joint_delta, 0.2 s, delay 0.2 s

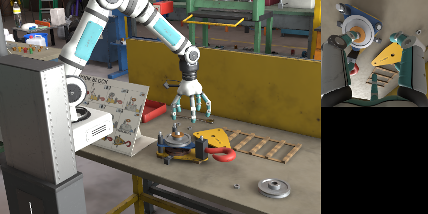R joints 27 23 111 0 45 3, 502 -226 165, 1 0 -100, 86 -51 1, 125, tips 0 -74 148, 65 -21 147, 41 56 148, -40 55 147, -65 -21 147. Torso joints 697. Base. Camera -907 -1144 833, 74 57 -35, 59 -80 -4

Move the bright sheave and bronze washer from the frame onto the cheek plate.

R517455629501423359485t500502499i502500499m502501499r499502499l497499499 B500500500
